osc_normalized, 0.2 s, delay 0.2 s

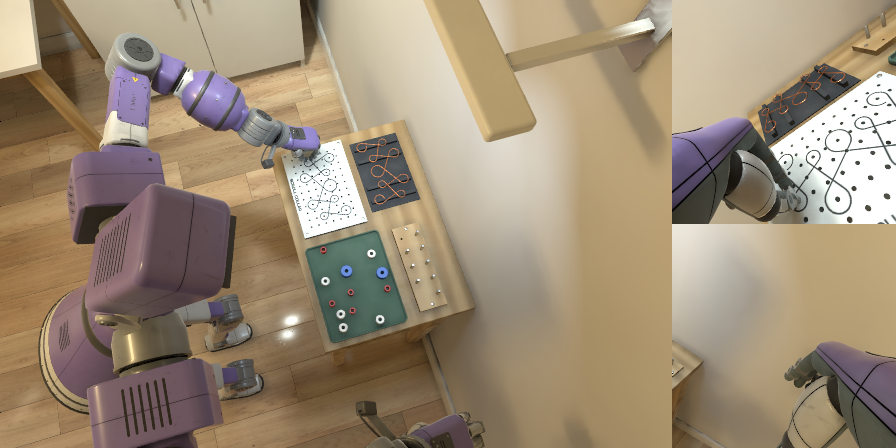R 473 -339 402, 0 0 -100, 100 0 0, 96, tips 15 -12 123, 21 106 124, 4 106 125, -13 107 122. L 431 363 42, 2 0 -100, -100 -1 -2, 0, tips 15 -39 124, 16 -56 125, 7 -45 63, -11 -43 56. Base. Camera 333 -258 1298, 9 32 -94, 96 -27 0

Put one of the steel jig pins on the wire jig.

[0.000, 0.000, 0.000, 0.000, 0.000, 0.000, -1.00, 0.000, 0.000, 0.000, 0.000, 0.000, 0.000, 0.000, 0.000, 0.000, 0.000, 0.000, 0.000, -0.005, -0.002, -0.009, -0.007, -0.015, -0.001, 1.00, 0.000, 0.000, 0.000, 0.000, 0.000, 0.000, 0.000, 0.000, 0.000, 0.000, 0.000, 0.000, 0.000, 0.000, 0.000]
